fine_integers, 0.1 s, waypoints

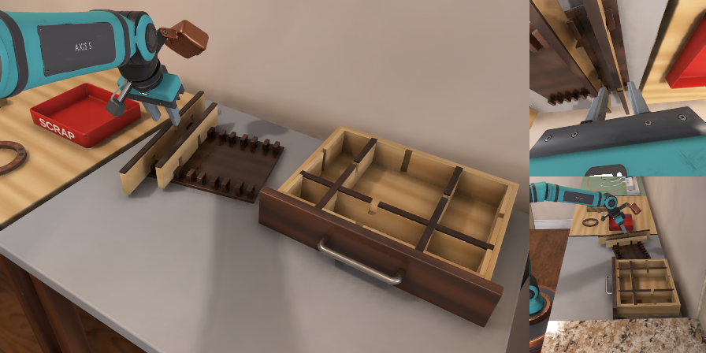R 707 136 88, 42 3 -91, -8 100 0, 36. Camera 18 -369 588, 73 29 -62, 40 -92 4
70669,13613,8843,-1018,27050,268,3570

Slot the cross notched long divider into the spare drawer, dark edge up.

70700,13663,4764,-889,27072,230,3570
